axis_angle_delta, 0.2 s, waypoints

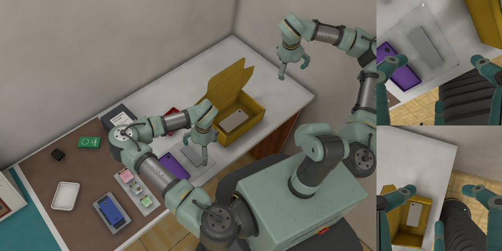R 486 -346 295, 7 -29 -95, -100 1 -8, 85, tips 0 -51 147, 43 25 147, -43 25 147. L 404 65 103, 0 -1 -100, 21 -98 1, 114, tips 0 65 147, 57 -32 147, -57 -32 147. Base. Camera -139 390 1195, 50 -25 -83, -43 -90 0

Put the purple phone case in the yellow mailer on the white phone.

right position: 0.0 0.0 0.0; gripper: 8.5; thumb: 0.0 0.0 0.0; index: 0.0 0.1 0.0; middle: 0.0 0.1 0.0
left position: -1.1 6.2 -1.9; rotation: 0.01 0.01 1.00 17.2; gripper: 11.5; thumb: 0.0 0.0 0.0; index: 0.0 0.0 0.0; middle: -0.1 -0.1 -0.1
base: 0.0 0.0 0.0
